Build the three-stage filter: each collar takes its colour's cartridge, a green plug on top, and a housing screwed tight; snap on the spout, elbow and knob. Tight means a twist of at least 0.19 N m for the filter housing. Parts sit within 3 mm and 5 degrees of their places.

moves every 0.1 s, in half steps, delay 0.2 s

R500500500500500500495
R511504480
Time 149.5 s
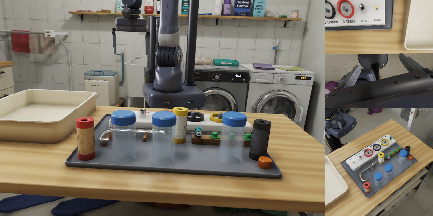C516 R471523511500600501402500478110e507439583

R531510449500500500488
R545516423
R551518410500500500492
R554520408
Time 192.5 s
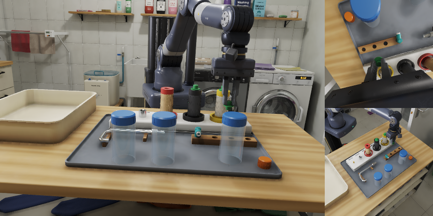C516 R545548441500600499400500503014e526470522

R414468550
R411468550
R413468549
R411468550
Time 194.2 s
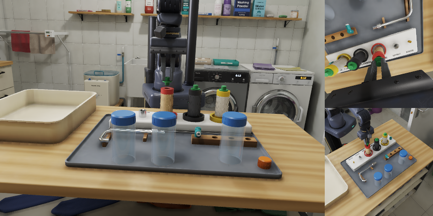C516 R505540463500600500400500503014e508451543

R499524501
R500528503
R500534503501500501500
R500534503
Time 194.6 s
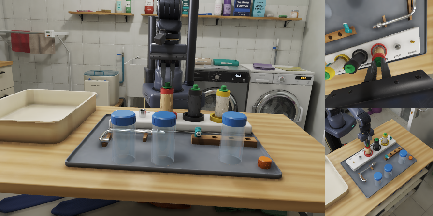C516 R505544463500600500400500503014e508452541

R500536503
hold
hold
R500516503
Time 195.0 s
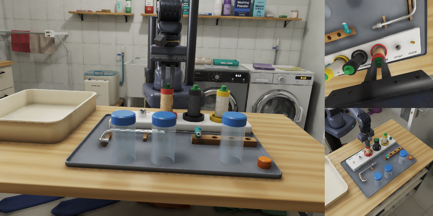C516 R505544463499600499400499503014e508452541

R500502503
R500500503
R500500503501500499516
hold
R499500501500500500500
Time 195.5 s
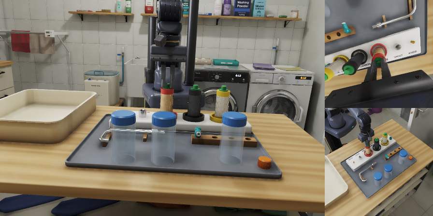C516 R505544463499600500400499503014e508452541

hold
hold
hold
hold
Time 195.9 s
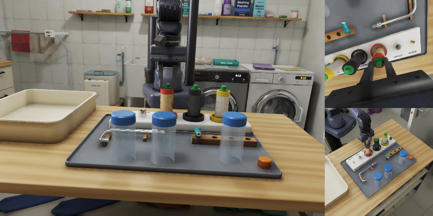C516 R505544463500600500400500503030e508452541

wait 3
R501468499
R508438491500498500509
R524436467493496499500
R540458442486492497513
R552484425482490496500
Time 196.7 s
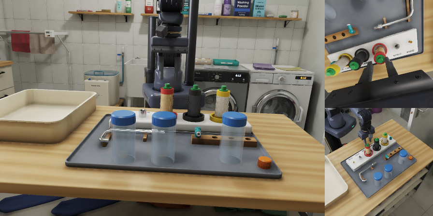C516 R508535460500600498400500502039e509452542

R556504417480490497508
R557512416480490497500
R557512416480490497508
R559510415480488497500
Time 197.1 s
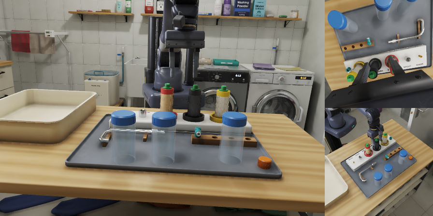C516 R520534443503599485400502494056e513457534

R559510415480488497508
R557510416477490497500
R556510417477490497504
R557508419479490499500
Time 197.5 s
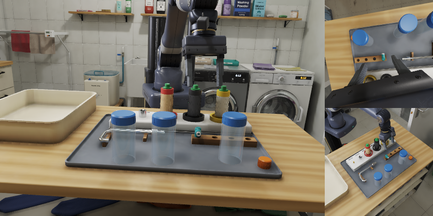C516 R533536424506596471401502486071e519467524

R554512419480490500500
R542524437483492500500
R525534460486494500500
R511522483
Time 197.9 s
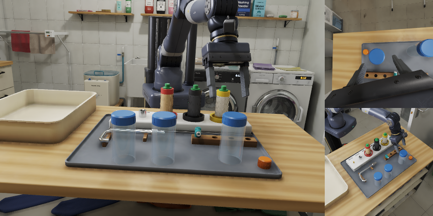C516 R545540407509591459402500478075e524479515

R503506497496500499500
hold
hold
hold
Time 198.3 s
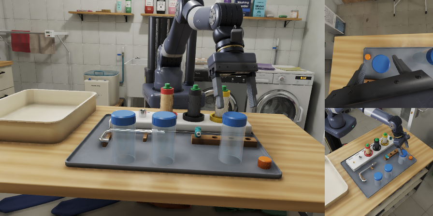C516 R546543405510589456403500477075e525481514

hold
R496520501
R496542501
R497552500
R499544501
R499526501
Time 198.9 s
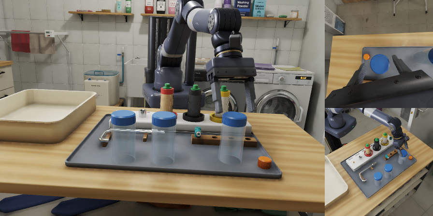C516 R546549405510589456403500477075e525482513

hold
hold
R500498503500500500460
R500498503500500500460
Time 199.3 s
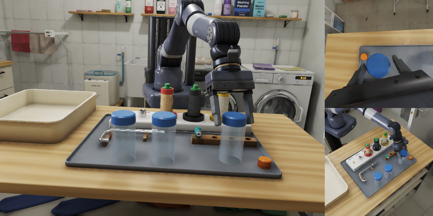C516 R546554405510589456403500477075e525483512

R499498501500500500460
R499498501500500500460
R499498501500500500460
R499498501500500500490
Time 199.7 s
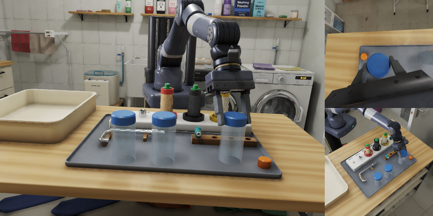C516 R546554405510589456403500477057e525483512

R499498501500500500490
R499498501500500500490
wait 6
R497496503
hold
hold
hold
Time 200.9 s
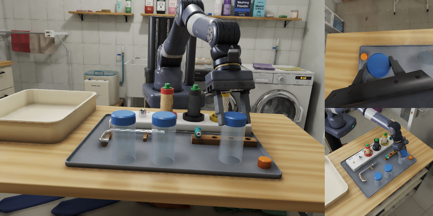C516 R546554405510589456403500477057e525483512

R500462506
R502424516500498500500
R503406537501484501500
R505412555503470503500
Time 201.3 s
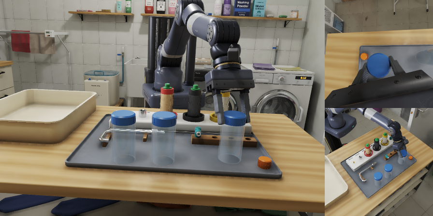C516 R546549405510589456403500477057e524480514

R506418571506460503500
R509426582506452503500
R509434590504448501500
R509442596504446501500
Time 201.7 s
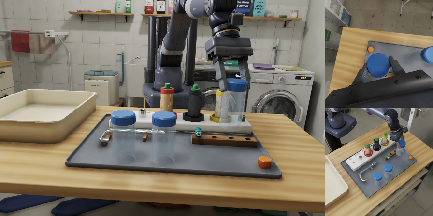C516 R547531418518591462411499455057e521466525

R509448599503446500500
R509450602500446497500
R510454605500448494500
R509462602499448496500
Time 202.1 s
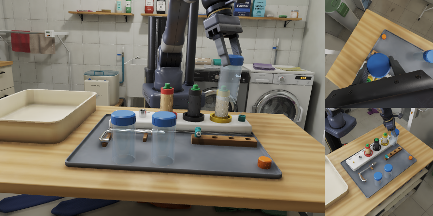C516 R549519439531591473436499423057e518454539

R508482586499456496500
R506502568499466496500
R503508537499480496500
R500502514
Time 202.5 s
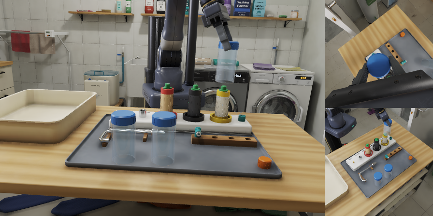C516 R551513458541590485466500406057e515447551

hold
hold
R497512500
R497528500501502501500
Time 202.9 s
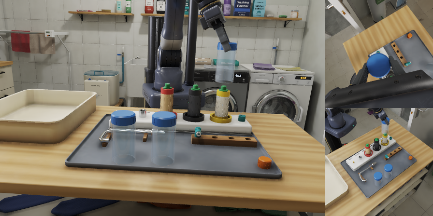C516 R552514462543589487471500404057e515447552

R499542499
R500554500
R499572501
R499582501499500501500
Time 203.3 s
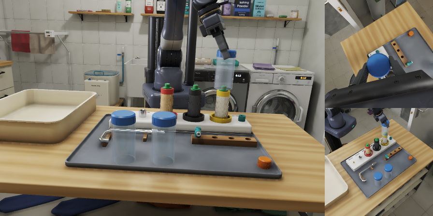C516 R552523461543590487471501404057e515448550

R499578501
R499564501
R497548503
R497532503
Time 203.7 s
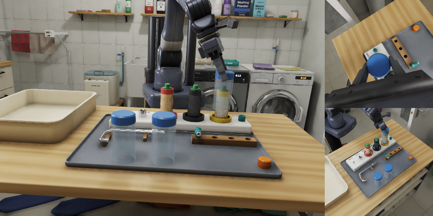C516 R552538461542590487471500404057e516450546

R499516501
hold
hold
R497502500501500501516
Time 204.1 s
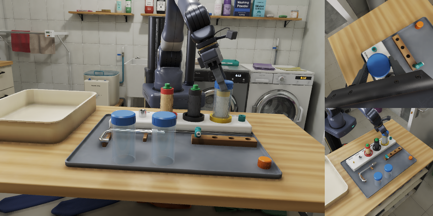C516 R552544461543590487471500404057e516451543

hold
hold
hold
R497498503500490508500
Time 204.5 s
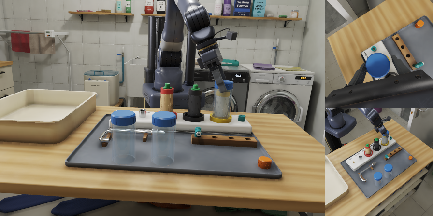C516 R552544461542590488471501404073e516452543

R496498504504472524500
R496498504506448537500
R496498504502424541500
R494498503496412541500
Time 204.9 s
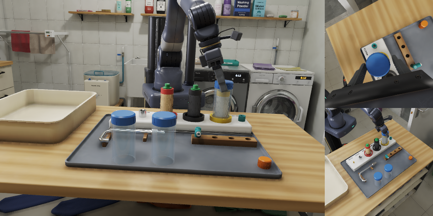C516 R551544462532594495486500401073e518453541

R496498501489410540500
R496498501488404530500
R497498503493396513500
R499498501497390503500
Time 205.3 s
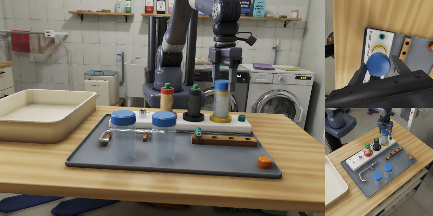C516 R550544462501600501557501418073e526457537

R499498501499390499500
R499498501500400497500
R499500501500418497500
R499500501500444500497
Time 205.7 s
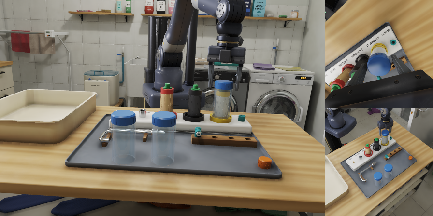C516 R550544462499600501597501475073e526457538

R499498501500474500500
R499498501500494500497
R499498501
R499498501500502500497
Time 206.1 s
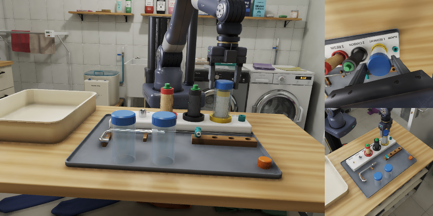C516 R550544462499600501600501509067e526457537

hold
R499498501499500499497
hold
R499498501500500500497
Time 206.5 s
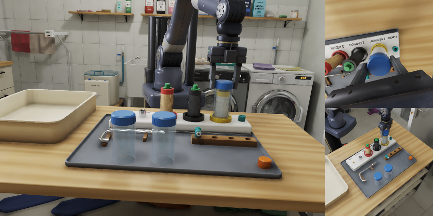C516 R550544461499600501600500509061e526457537

hold
R497500503500500500497
hold
R497500503500500500497
hold
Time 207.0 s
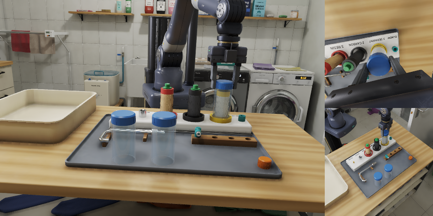C516 R550544462499600501600500509058e526457537

R497500503500524500500
R497500503500568500500
R497500503500600500500
R497500503500610500500
R497502503501610501500
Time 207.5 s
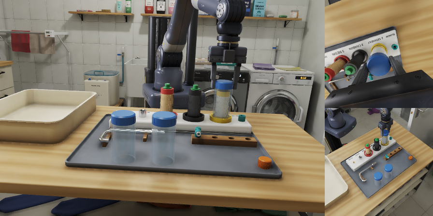C516 R550544462500600501599500486058e526457537

R497502503501612501500
R497502503501612501500
R499502501501610501500
R499502501501608501500
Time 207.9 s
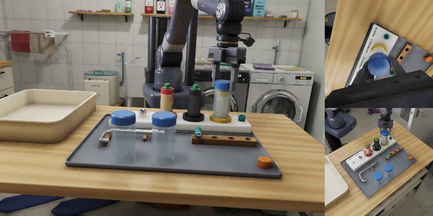C516 R550544462500600500548500412058e526457538

R499502501501610501500
R499502501501610501500
R499504501501610501500
R497504500501586501500
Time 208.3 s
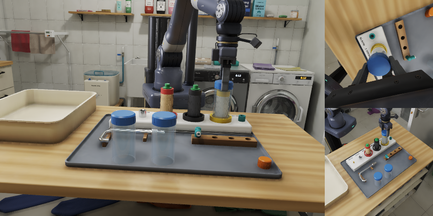C516 R550544462500600500468500405058e526456538

R497504500501542501500
hold
hold
R497502500500500500509
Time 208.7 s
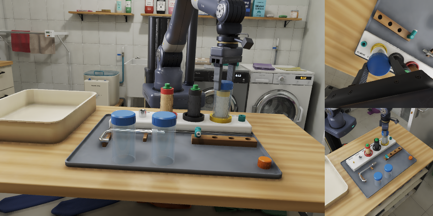C516 R550544462499600500427500432058e526457538

hold
hold
hold
R500498503500490500500
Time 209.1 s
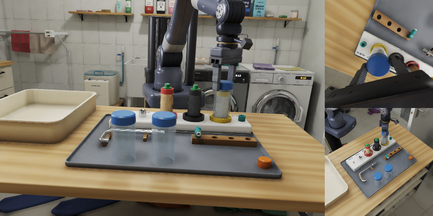C516 R550544462499600500426500432067e526457537

R500498503500452500500
R499498501500414500500
R499496501501394499500
R499496501501392499500
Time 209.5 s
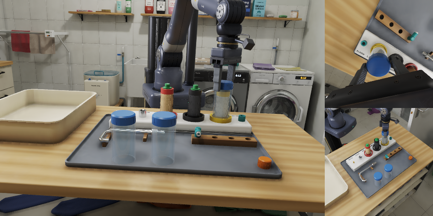C516 R550544462499600500445500416067e527457537

R499496501499388499500
R499496501499390499500
R499496501500392500500
R499498501500390500500
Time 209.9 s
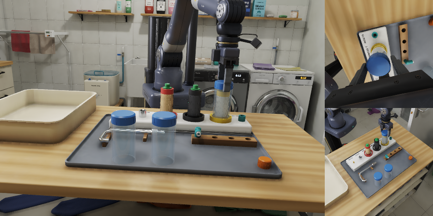C516 R550544462499600501524501403067e526457537

R499498501499390499500
R499498501499390499500
R499498501500390500500
R499500501500398500500
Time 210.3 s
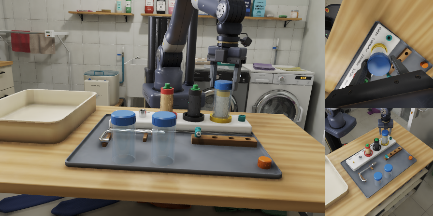C516 R550544462499600500588501452067e526457538

R499500501500436500500
R499498501500476500500
hold
R499498501499500499497
